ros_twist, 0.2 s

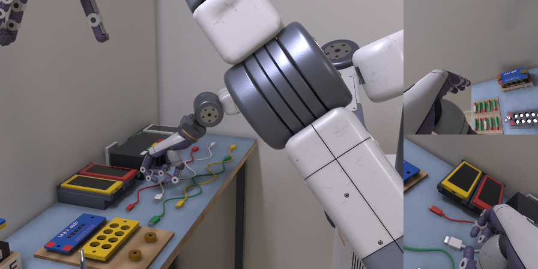R 424 -526 832, 7 19 -98, 94 -34 0, 6, tips 18 32 106, 18 63 107, 6 43 75, -10 40 66, -21 39 59. L 529 -50 1260, 0 0 -100, -100 0 0, 96, tips 15 12 123, 21 -106 124, 4 -106 125, -13 -107 122, -28 -104 102. Base. Camera 364 593 1337, -3 -95 -32, -100 4 0

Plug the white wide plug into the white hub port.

right_twist: {linear: {x: 0.005, y: 0.004, z: 0.001}, angular: {x: 0.01, y: 0.00, z: 0.22}}
right_gripper: {position: 0.007}
right_thumb: {thumb_x: 0.000, thumb_y: 0.000, thumb_z: 0.000}
right_index: {index_x: 0.000, index_y: 0.000, index_z: 0.000}
right_middle: {middle_x: 0.000, middle_y: 0.000, middle_z: 0.000}
right_ring: {ring_x: 0.000, ring_y: 0.000, ring_z: 0.000}
right_little: {little_x: 0.000, little_y: 0.000, little_z: 0.000}
left_twist: {linear: {x: 0.000, y: 0.000, z: 0.000}, angular: {x: 0.00, y: 0.00, z: 0.00}}
left_gripper: {position: 0.096}
left_thumb: {thumb_x: 0.000, thumb_y: 0.000, thumb_z: 0.000}
left_index: {index_x: 0.000, index_y: 0.000, index_z: 0.000}
left_middle: {middle_x: 0.000, middle_y: 0.000, middle_z: 0.000}
left_ring: {ring_x: 0.000, ring_y: 0.000, ring_z: 0.000}
left_little: {little_x: 0.000, little_y: 0.000, little_z: 0.000}
cmd_vel: {linear: {x: 0.000, y: 0.000}, angular: {z: 0.00}}
